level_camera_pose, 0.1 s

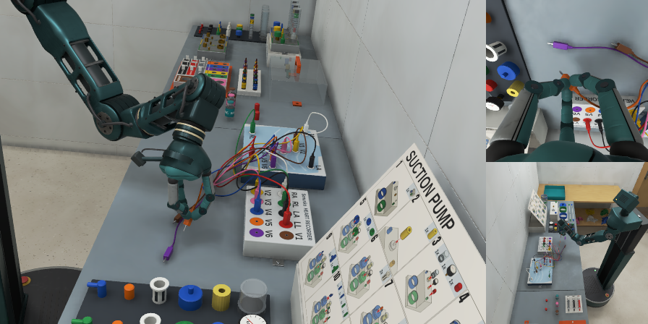R -58 607 882, 9 99 -7, 53 1 85, 2, tips 0 -3 149, 11 7 151, -11 6 151. Base. Camera 705, 4 48 88, 100 -9 0
R486652470509599493553501585002t500500500i500500500m500500500 B500500500

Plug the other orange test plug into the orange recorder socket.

R493650473520598505552485584008t500506497i472489481m528489480
